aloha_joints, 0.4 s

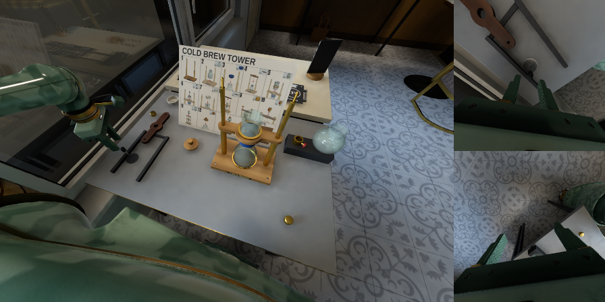R joints 145 71 -119 99 -118 123 -80, 477 -432 277, -1 -1 -100, -90 44 1, 98. L joints 102 106 -99 125 114 -97 -3, 325 485 106, 0 0 -100, -78 -63 0, 36. Torso joints 210. Base. Head 22 57. Camera 189 27 510, 51 21 -84, 38 -92 0
[1.784, 1.855, -1.734, 2.173, 1.981, -1.685, -0.054, 0.33, 2.538, 1.241, -2.083, 1.733, -2.066, 2.139, -1.402, 0.89, 0.210, 0.000, 0.000, 0.000, 0.392, 0.988]

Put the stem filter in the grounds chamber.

[1.761, 1.833, -1.784, 2.169, 1.909, -1.602, -0.064, 0.33, 2.539, 1.242, -2.083, 1.734, -2.067, 2.139, -1.402, 0.89, 0.210, 0.000, 0.000, -0.001, 0.392, 0.988]
